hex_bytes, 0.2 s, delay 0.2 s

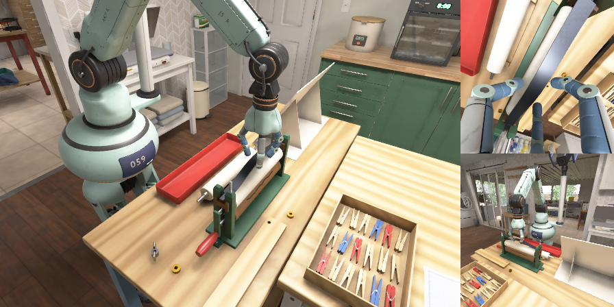R 86 418 572, 0 100 0, 82 0 -57, 52, tips 0 -34 146, 29 17 146, -29 17 146. Base. Camera 598, 1 58 81, 100 -2 0

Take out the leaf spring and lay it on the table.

8047FD836800800800D648008378017DD7ED8028297ED802800800800
